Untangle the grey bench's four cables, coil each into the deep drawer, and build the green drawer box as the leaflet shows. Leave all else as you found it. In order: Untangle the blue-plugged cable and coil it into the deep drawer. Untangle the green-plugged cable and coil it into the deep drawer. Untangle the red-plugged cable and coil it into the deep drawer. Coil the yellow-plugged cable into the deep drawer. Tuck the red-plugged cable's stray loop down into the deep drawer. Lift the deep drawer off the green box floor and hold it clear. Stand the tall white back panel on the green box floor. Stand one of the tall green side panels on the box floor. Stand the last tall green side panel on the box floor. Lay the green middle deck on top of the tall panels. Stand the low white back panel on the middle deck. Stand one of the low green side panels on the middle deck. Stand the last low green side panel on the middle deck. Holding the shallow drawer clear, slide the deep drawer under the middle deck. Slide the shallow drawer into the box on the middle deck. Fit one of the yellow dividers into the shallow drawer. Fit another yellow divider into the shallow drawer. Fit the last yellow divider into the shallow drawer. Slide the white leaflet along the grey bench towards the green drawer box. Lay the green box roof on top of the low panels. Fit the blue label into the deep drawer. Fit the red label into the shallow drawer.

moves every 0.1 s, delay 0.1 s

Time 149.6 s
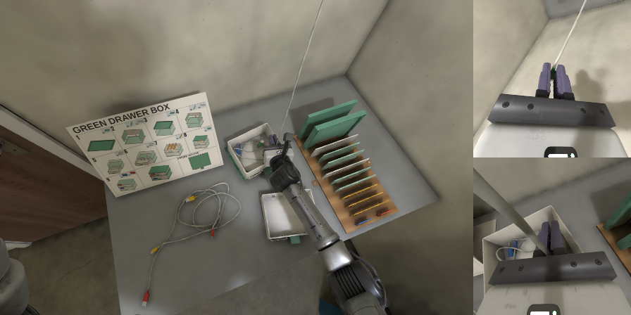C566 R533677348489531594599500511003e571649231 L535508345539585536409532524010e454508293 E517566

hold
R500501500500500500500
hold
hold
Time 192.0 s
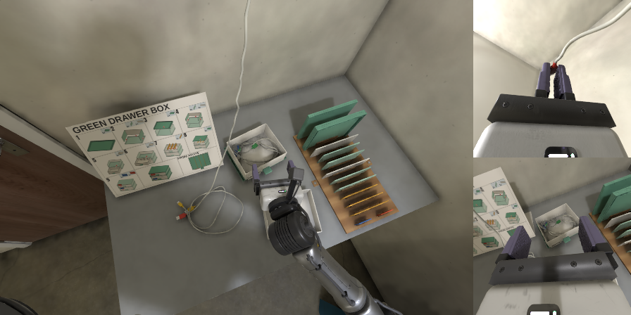C566 R524636303489532594599500512085e584652208 L508457322592488538473552581011e402510289 E517566

L499492500502498499500
L498485500505497498500
L498481500506496498500
L498479500506496497500
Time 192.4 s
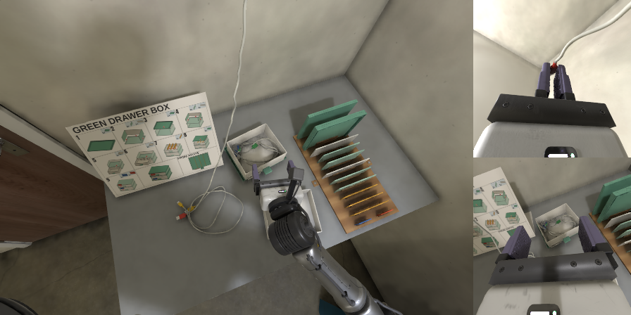C566 R524636303489532594599500512085e584653208 L508454323591486539472550582011e402509288 E517566

L497478500506496497500e504490493
L497479501506496497500e504490493
L498478500507496497500e505491493
L498479501507496497500
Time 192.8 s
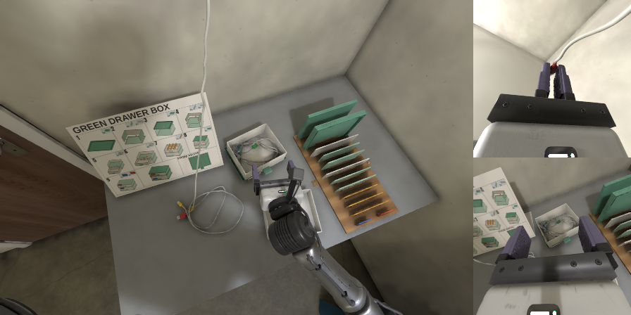C566 R524636303489532594599500512085e584652207 L507445323588479543469543585011e404505285 E517566

L497478500506496497500
L497479500506496497500
L497479500506496497500
L497479500506496497500
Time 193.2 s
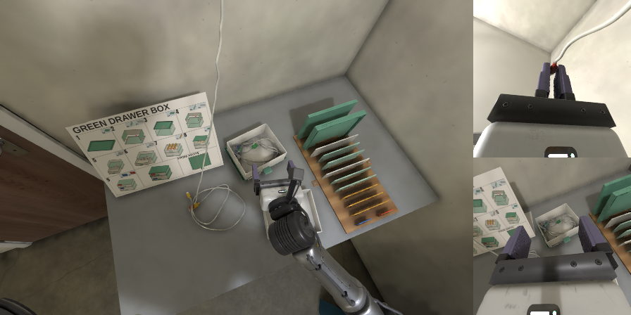C566 R524636303489532594599500512085e584653207 L506435323584471546465536587011e407502283 E517566

L498481499506496497500
L498486500504497498500
L498492501502498499500
hold
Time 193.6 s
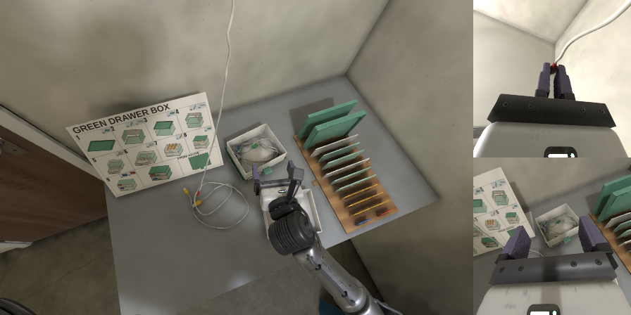C566 R524636303489532594599500512085e584653207 L505428323580464548462530587011e410499282 E517566

hold
hold
hold
hold
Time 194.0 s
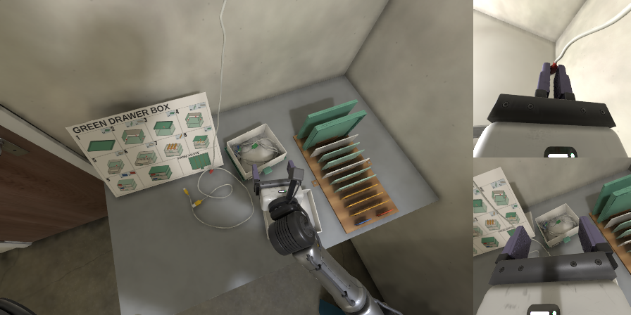C566 R524636303489532594599500512085e584653207 L505427323580463548461530587011e410499282 E517566

hold
hold
hold
hold
